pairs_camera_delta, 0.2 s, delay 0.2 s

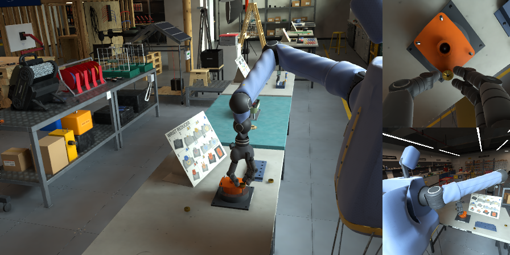R 226 238 1570, 4 94 33, 89 -19 41, 27, tips 0 -26 177, 15 24 178, -15 23 178. Base. Camera 871, -5 -94 -33

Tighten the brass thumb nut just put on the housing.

position x=+1 y=+3 z=+0 rotation rx=-2.0 ry=-39.0 rz=-13.8 grip=+1 thumb thumb_x=+0 thumb_y=+0 thumb_z=+0 index index_x=+0 index_y=-1 index_z=+0 middle middle_x=+0 middle_y=+0 middle_z=+0 | base forward=+0 left=+0 turn_left=+0.0
